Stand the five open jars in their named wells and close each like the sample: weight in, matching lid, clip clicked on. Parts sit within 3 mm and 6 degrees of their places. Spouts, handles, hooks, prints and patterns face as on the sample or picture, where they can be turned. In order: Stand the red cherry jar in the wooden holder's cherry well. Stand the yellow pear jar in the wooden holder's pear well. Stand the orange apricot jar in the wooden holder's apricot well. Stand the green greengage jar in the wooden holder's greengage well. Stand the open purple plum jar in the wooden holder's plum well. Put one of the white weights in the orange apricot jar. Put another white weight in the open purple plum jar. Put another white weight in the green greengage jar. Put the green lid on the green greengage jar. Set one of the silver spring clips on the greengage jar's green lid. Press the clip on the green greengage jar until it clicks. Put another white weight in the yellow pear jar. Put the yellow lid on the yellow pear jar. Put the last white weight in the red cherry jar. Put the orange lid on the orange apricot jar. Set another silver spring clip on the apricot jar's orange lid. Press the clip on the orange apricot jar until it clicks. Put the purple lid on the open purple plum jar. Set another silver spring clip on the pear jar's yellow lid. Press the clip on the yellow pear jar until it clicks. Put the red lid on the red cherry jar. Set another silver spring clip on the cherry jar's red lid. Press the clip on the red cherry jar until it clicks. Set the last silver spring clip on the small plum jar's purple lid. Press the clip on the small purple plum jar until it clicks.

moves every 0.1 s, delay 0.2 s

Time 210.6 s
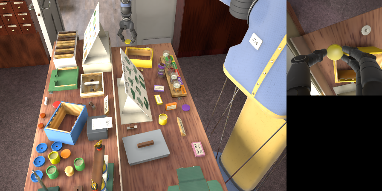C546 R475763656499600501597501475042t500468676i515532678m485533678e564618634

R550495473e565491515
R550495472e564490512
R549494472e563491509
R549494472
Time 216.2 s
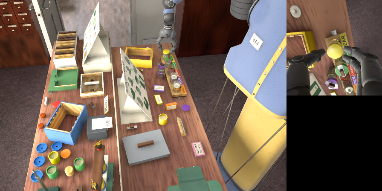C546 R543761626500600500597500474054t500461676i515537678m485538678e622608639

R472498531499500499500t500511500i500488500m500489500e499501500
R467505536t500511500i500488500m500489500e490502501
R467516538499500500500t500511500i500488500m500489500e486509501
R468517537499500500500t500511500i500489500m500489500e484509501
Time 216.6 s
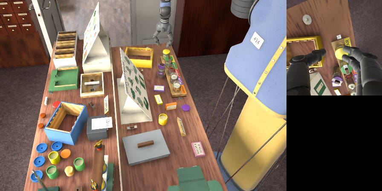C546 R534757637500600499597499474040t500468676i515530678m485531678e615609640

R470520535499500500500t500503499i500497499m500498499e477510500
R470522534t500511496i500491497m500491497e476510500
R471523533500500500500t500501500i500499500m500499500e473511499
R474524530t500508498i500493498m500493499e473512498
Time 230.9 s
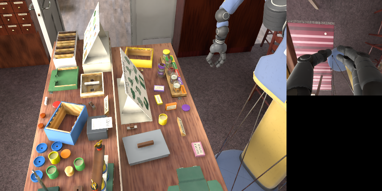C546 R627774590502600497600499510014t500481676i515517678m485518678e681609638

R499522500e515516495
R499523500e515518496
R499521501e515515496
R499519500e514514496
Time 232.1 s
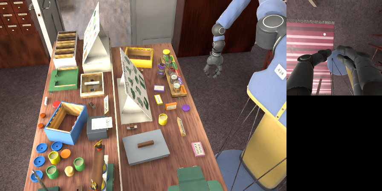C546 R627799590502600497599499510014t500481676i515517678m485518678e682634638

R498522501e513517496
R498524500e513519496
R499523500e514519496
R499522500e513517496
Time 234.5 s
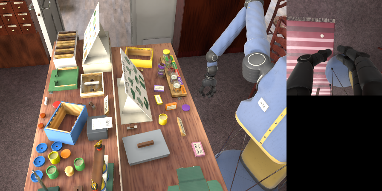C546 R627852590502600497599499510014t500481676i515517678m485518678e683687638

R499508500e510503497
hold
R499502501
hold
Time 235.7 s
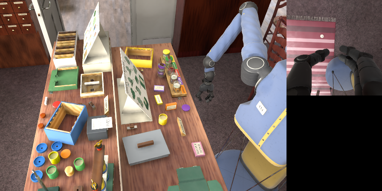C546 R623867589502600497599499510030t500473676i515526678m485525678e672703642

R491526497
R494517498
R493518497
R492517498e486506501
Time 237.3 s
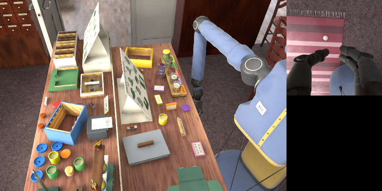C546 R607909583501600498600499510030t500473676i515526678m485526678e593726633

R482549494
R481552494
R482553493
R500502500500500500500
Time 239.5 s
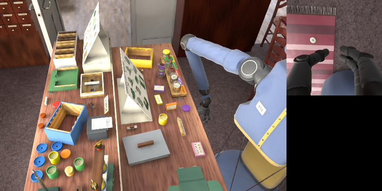C546 R630928586500600500600500509031t500473676i515526678m485526678e581749623

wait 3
R500503501
hold
R500503501
R499502500
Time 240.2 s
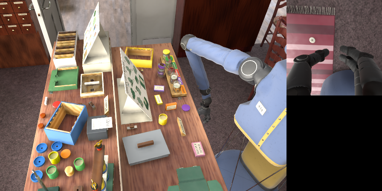C546 R630929586500600500600500509031t500473676i515526678m485526678e581749623

hold
hold
R499502500 B500500499
hold
R498502499 B500500498
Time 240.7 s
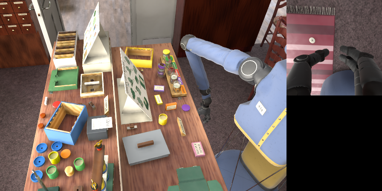C546 R630929586500600500600500509031t500473676i515526678m485526678e581749623

R496501498500499500500 B500500497
R496501498 B500500496
R495502498500499499500 B500500495
R494502498500499499500 B500500494
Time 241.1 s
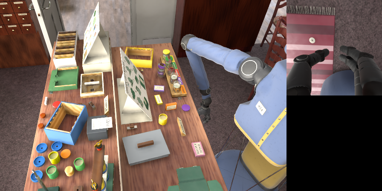C546 R630929586500600500600500509031t500473676i515526678m485526678e583749624

R493502498500499500500 B500500493
R493501497500498500500 B500500492
R492501496500498500500 B500500492
R491502496500498500500 B500500491
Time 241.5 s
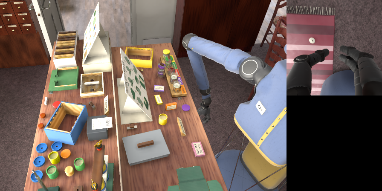C546 R630929586500600500600500509031t500473676i515526678m485526678e586748626

R490502496500498500500 B500500490
R490502496500498500500 B500500488
R489502495500498500500 B500500488
R488502494500497500500 B500500487
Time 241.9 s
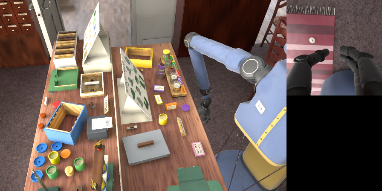C546 R630929586500600500600500509031t500473676i515526678m485526678e590748629

R486501494500497500500 B500500487
R487501495500497499500 B500500486
R486502494500497499500 B500500485
R485502493500497500500 B500500484
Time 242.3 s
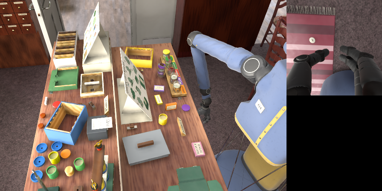C546 R630929586500600500600500510031t500473676i515526678m485526678e596747632

R484502493500497500500 B500500483
R484502493500496500500 B500500482
R483502492500496500500 B500500482
R483501491500496500500 B500500481
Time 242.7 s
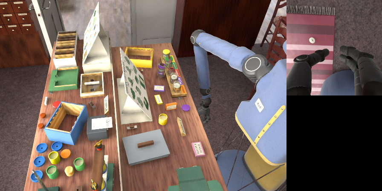C546 R630929586500600500600500510031t500473676i515526678m485526678e603747636

R482501491500496500500 B501500480
R481501491500496500500 B501500480
R480501490500496499500 B501500480
R480501489500496499500e492500497 B500500479
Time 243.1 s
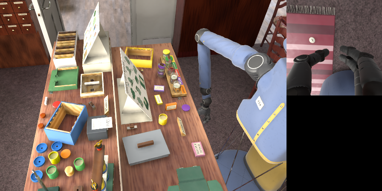C546 R630929586500600499600501510031t500473676i515526678m485526678e611747639

R480501489500496500500 B500500478
R479500489501496500500 B500500477
R479500490501495500500 B500500477
R478501489500495500500 B499500477
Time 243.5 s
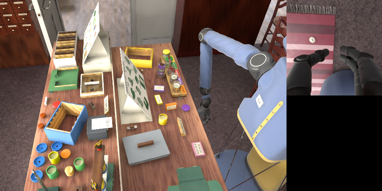C546 R630929586500600500600500509031t500473676i515526678m485526678e618748642

R479501489500495499500 B499500478
R478501488500495499500 B500500477
R477500488500495500500 B501500476
R478500489500495500500e490501496 B501500476
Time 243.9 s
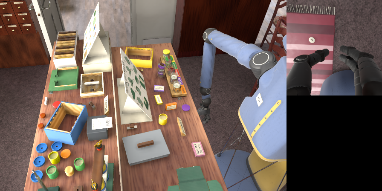C546 R629929586500600500599500510031t500473676i515526678m485526678e627749645

R478499488500495500500 B501500476
R477499488501495500500 B501500476
R478499488501495500500 B501500475
R477499487500495500500 B500500475
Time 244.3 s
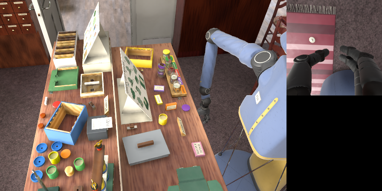C546 R629930586501600500599499510031t500473676i515526678m485526678e635750647

R477499487500495500500 B500500474
R477499487500495500500 B499500473
R477499487500495500500 B499500473
R477500488501495500500 B499500473
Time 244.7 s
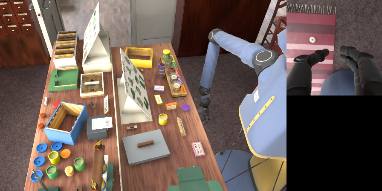C546 R628929585500600499599500510031t500473676i515526678m485526678e642752649

R476501488501495500500e482505494 B499500474
R475502488500495500500e481506493 B499500473
R476501488500494500500e483505494 B500500474
R476501488500494500500 B500500474
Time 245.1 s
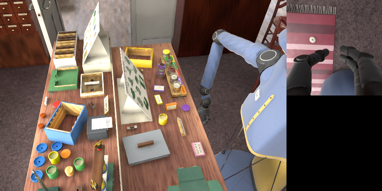C546 R629929585500600500599500510031t500473676i515526678m485526678e649754649

R476501487500495500500 B500500474
R476501488500495500500 B500500474
R477500488500495500500 B500500474
R478501488500495499500 B500500475
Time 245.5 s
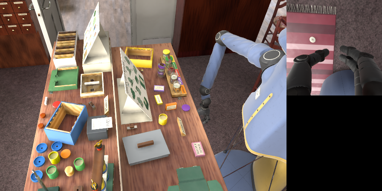C546 R628929585500600500599500511031t500473676i515526678m485526678e655757649

R477501488500495499500 B500500474
R477501488500495500500 B500500475
R477501488500495500500e483503495 B500500475
R478501488500495500500e482504494 B500500476
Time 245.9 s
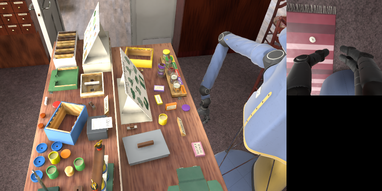C546 R629929585500600500599500510031t500473676i515526678m485526678e661759649

R478501489500495500500e484503495 B500500476
R479501490500495500500 B500500477
R479501489500495500500 B500500477
R479501490500496500500 B500500477
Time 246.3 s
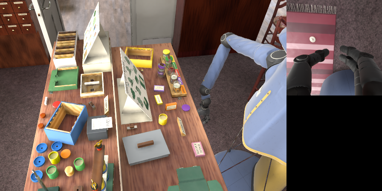C546 R628929585500600499599500511031t500473676i515526678m485526678e665760648

R479501490500496500500 B500500477
R480501490500496499500 B500500479
R481501490500496499500 B500500479
R481501490500496500500 B500500479
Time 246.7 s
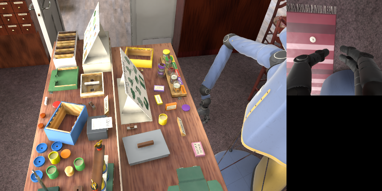C546 R628929585500600499599500511031t500473676i515526678m485526678e670762647

R482501491500496500500 B500500480
R482501491500496500500 B500500481
R482501491500496500500 B500500481
R484501491500496500500e486501496 B500500482
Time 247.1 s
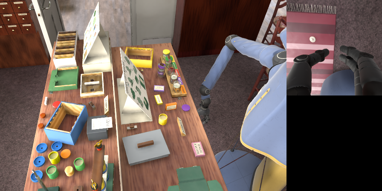C546 R628929585500600499599500510031t500473676i515526678m485526678e673764646

R485501492501496500500e488500497 B500500483
R484501492500497500500 B500500483
R486501493500497500500 B500500484
R486501494500497500500 B500500485
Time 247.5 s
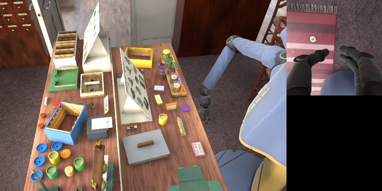C546 R628929585500600500599500511031t500473676i515526678m485526678e676765644

R486501493500497500500 B500500486
R487501494500497499500 B500500486
R488501494 B500500487
R489501495500498500500 B500500488
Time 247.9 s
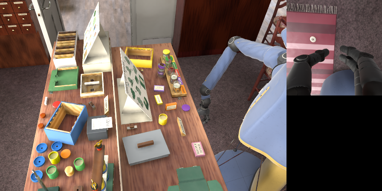C546 R628929585500600500599500511031t500473676i515526678m485526678e678766643

R490502495500498500500 B500500489
R491502495500498500500 B500500490
R491501495500498500500 B500500491
R492501497500498500500 B500500492
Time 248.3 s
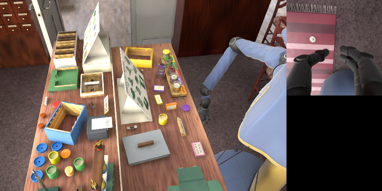C546 R628929585500600500599500510031t500473676i515526678m485526678e680767642

R493501497500498500500 B500500493
R494501497 B500500493
R495501497500499500500 B500500494
R495501498 B500500495
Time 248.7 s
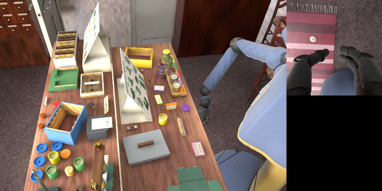C546 R628929585500600500599500511031t500473676i515526678m485526678e682767642

R496501498500499500500 B500500496
R497501498 B500500497
R498501499
R498501499 B500500499
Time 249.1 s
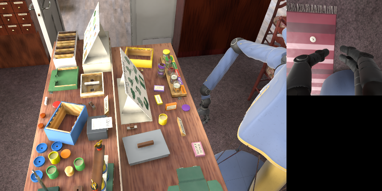C546 R628929585500600500599500511031t500473676i515526678m485526678e683767641

hold
hold
hold
R496504499
R491509498
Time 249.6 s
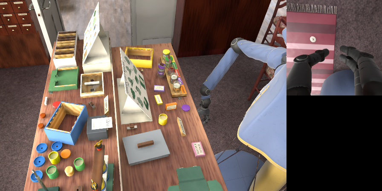C546 R628929585500600500599500510031t500473676i515526678m485526678e683767641

R483516496
R475522494
R468529491
R464533491
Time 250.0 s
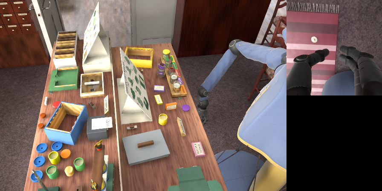C546 R621934583500600499599500510031t500473676i515526678m485526678e677772638

R462534491
R462534491
R462535491501501500500
R463537491e472525471
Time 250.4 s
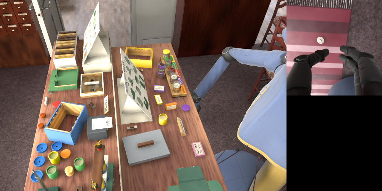C546 R606948580500600499599500511031t500473676i515526678m485526678e663783627

R468538492e476524471
R475538494e483524472
R483534496e491521477
R490528498e496517483
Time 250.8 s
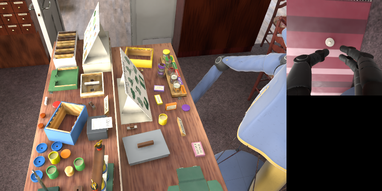C546 R592963577501600499600499510031t500473676i515526678m485526678e650794613

R495519500e500510491
R497512500
R499507500
hold
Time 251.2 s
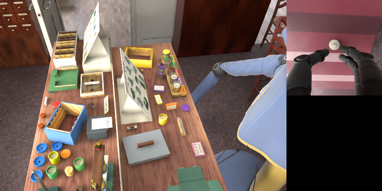C546 R589972577500600500600500510031t500473676i515526678m485526678e647800607

hold
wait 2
R501505504
R502511507
R502518506
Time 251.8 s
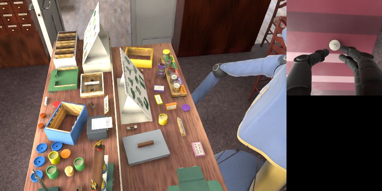C546 R589972577500600500600500510031t500473676i515526678m485526678e647801606

R500521503
R499517501
R500512500
hold
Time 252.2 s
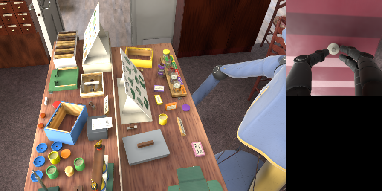C546 R589979579500600500600500510031t500473676i515526678m485526678e647805602

hold
R500502501
hold
hold
